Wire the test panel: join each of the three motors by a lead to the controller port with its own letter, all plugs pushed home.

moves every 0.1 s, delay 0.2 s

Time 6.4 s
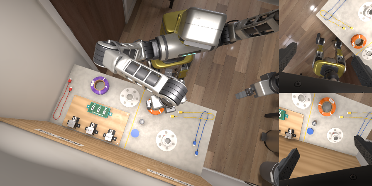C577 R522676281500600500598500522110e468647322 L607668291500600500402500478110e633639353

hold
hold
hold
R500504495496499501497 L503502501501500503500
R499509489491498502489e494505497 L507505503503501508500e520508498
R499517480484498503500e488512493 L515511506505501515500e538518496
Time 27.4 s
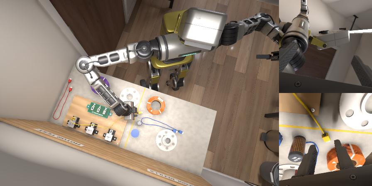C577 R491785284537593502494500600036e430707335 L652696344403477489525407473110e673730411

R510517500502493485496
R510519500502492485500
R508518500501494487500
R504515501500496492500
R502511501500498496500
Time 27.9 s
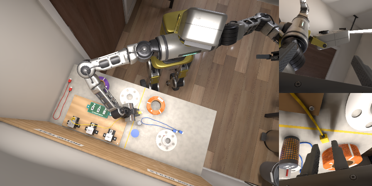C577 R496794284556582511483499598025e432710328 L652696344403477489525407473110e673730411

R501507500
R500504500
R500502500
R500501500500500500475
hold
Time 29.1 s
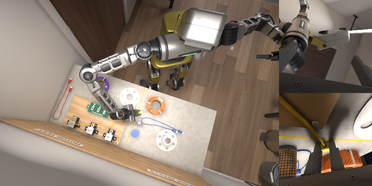C577 R497798285560579512480500598016e433711326 L652696344403477489525407473110e673730411

R497473499503501508500
R493471498505502514500
R485473498507503521500
R473476495505506527500
R463477492502508530500
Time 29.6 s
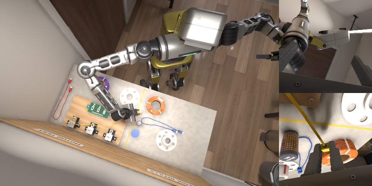C577 R493784284542589516484490598016e432708330 L652696344403477489525407473110e673730411

R455478491500509530500
R450479492499510530500
R447481494498511531500
R446484496498510531500
R448488500499510531500
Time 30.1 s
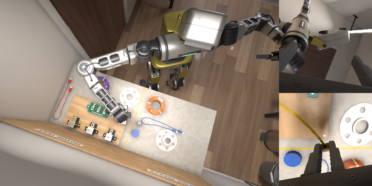C577 R468772279490599511509490599016e432707330 L652696344403477489525407473110e673730411

R451492505501509531500
R457498510503508529500
R465505512505508526500
R474514512505506519500
R482520510504503512500e503501490 Le500500501
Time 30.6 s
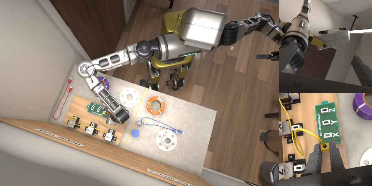C577 R443769282442579518529500596016e433708327 L652696344403477489525407473110e673730411

R489518507502501506500
R495513502
hold
R500502500
hold
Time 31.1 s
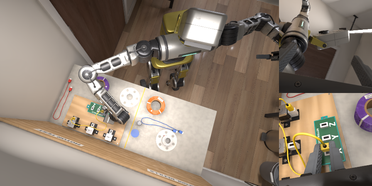C577 R438777284433571522532500595016e434708324 L652696344403477489525407473110e673729411

hold
R496502502
R491504503501501499500
R485506506
R480509507
R482511507
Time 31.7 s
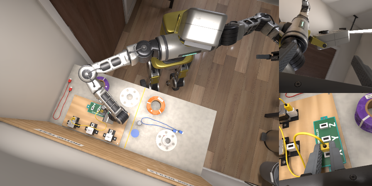C577 R435778285434572523533499595016e433708327 L652696344403477489525407473110e673729411

R488511505
R494508502500501500500
R498506501
R500505500
R500506500
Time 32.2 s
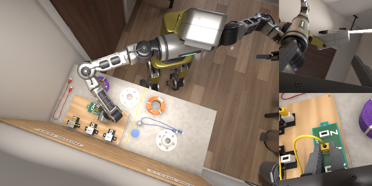C577 R428783288435572524533499594016e432709329 L652696344403477489525407473110e673729411

R500507500
R500509500
R500514500
R500517500
R500514500
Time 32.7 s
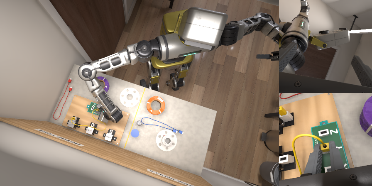C577 R428785288433571524534500594016e433709327 L652696344403477489525407473110e673729411

R500513500500499497500
R500509500
R500505500
R500502500
R500500500
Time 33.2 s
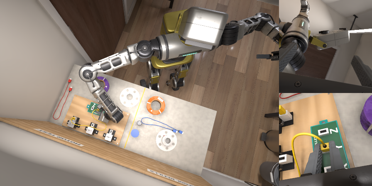C577 R428786288433570524533500594016e433709327 L652696344403477489526407473110e673730411

hold
hold
hold
R501500500500500499510
R501500500500500499508
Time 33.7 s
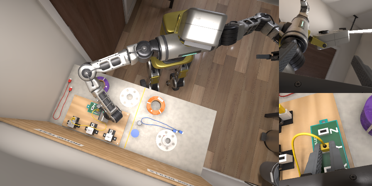C577 R428786288434572524533499594016e432709328 L652696344403477489525407473110e673730411

hold
hold
R501498499
R504495498
R509488496
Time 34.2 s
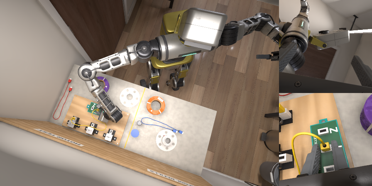C577 R428786288435572524533499594024e432709328 L651696344403477489525407473110e673729411

R515478494500500500503
R522472491499499499506
R530471487498497496500
R539475482496494493500
R548483478493491490500
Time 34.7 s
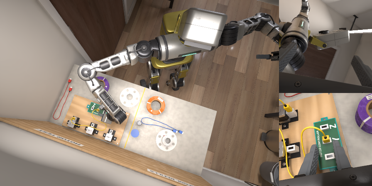C577 R439774284437575521531500595030e433708326 L651696344403477489525407473110e673729411

R555489475492489488500
R558492474491489486500e510493477 Le500500500
R559494473491490486503
R559495473491491487500
R559497475492492487500
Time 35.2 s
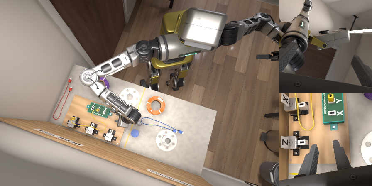C577 R472767269456590496512511599033e438705315 L652696344403477489525407473110e673729411

R560498476493494487500
R561499476493496487500e522497471
R561500477494497486500e523496473
R561502479495499486503
R562505482496501486500
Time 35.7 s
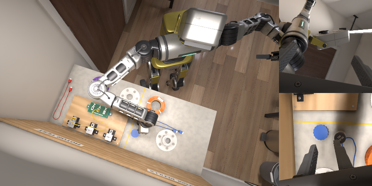C577 R503766258478596482506520598033e450704299 L652696344403477489525407473110e673730411

R555507486497503487500
R542508491498504489500e519523486 Le500500499
R533508494499504491500e516546493
R529509495500504492500e519556497
R531510495501506492500e525560501
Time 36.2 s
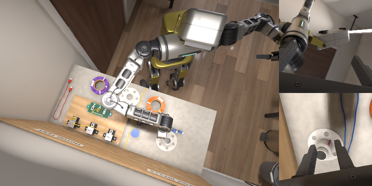C577 R530769253499598479516521596036e464715290 L652696344403477489525407473110e673730411

R534512497502508491500e533564506
R536515499502510490500e539562511
R537518500503511489500e544558516
R540523503505514488500e553557524
R537524506506515489500e552548529
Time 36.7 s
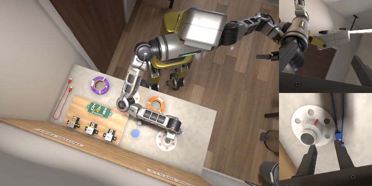C577 R549777252513598483534512593036e483748294 L651696344403477489525407473110e673730411

R526519506504512492500e538531524
R515511504502508496500e522516515
R506505501501503498500e510507507
hold
hold
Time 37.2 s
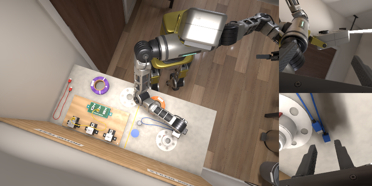C577 R562785255523597488551499586036e501763305 L652696344403477489525407473110e673730411

R500499500
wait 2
R501502500498501498500
R502505499497501496493
R502511498494502491500
R503516498490503487496
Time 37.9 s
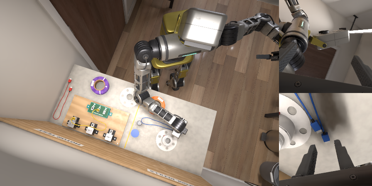C577 R562786254526595485552500585029e500765307 L652696344403477489525407473110e673730411

R504518499490503486500
R503518499491502487500
R502516499493501491500
R501512499497501496500
R501508499
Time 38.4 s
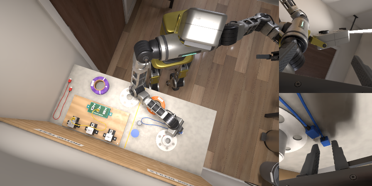C577 R564796254545584469556500583025e492772320 L652696344403477489525407473110e673730411

R501505500500500499500
R500503501
R499501500500500500475
hold
hold
